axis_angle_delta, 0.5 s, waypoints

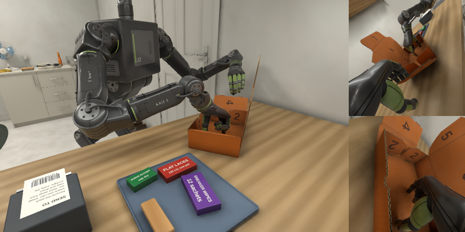R 466 -119 17, 11 -6 -99, 54 84 1, 48, tips 13 2 124, 14 86 125, 6 44 73, -10 41 65, -21 40 58. L 465 200 103, 18 -32 -93, -11 93 -34, 54, tips 15 -12 124, 21 -82 125, 4 -82 125, -12 -82 122, -28 -84 109. Base. Camera 610 -737 349, -42 83 -38, 90 44 -3

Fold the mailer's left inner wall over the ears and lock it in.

right position: -0.2 -0.3 -1.9; rotation: 0.78 0.62 0.13 0.6; gripper: 4.4; thumb: 0.2 0.4 0.1; index: 0.0 0.0 0.1; middle: 0.0 0.0 -0.1; ring: 0.0 0.0 0.0; little: 0.0 -0.1 -0.1
left position: 0.1 0.0 -2.2; rotation: 0.28 0.96 0.01 0.1; gripper: 5.5; thumb: 0.0 0.0 0.0; index: 0.0 -0.1 0.0; middle: 0.0 -0.1 0.1; ring: 0.0 0.0 0.0
base: 0.0 0.0 0.0
